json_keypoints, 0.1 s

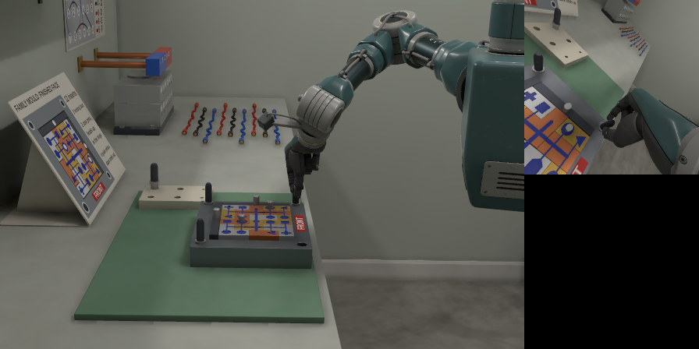R 426 -266 937, 1 -2 -100, 42 -91 2, 7, tips 14 29 124, 16 58 126, 6 45 63, -10 43 56, -22 42 51. Base. Camera 162 1100 1382, 23 -93 -29, -97 -25 2
{"arm": {"points": [424.8, -263.9, 1056.7, 420.5, -253.4, 936.5, 432.1, -278.2, 937.0], "thumb": [14.5, 29.1, 124.5], "index": [15.9, 58.0, 125.7], "middle": [6.4, 45.0, 63.0], "ring": [-10.1, 42.6, 56.1], "little": [-21.8, 41.5, 51.4]}, "base": [0.0, 0.0, 0.000]}

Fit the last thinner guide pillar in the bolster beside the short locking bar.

{"arm": {"points": [424.5, -263.7, 1057.0, 418.0, -248.4, 936.6, 434.1, -282.8, 937.4], "thumb": [14.5, 20.1, 124.5], "index": [14.9, 69.9, 125.7], "middle": [6.4, 43.0, 67.0], "ring": [-10.1, 41.6, 58.1], "little": [-21.0, 40.6, 52.2]}, "base": [0.0, 0.1, 0.000]}
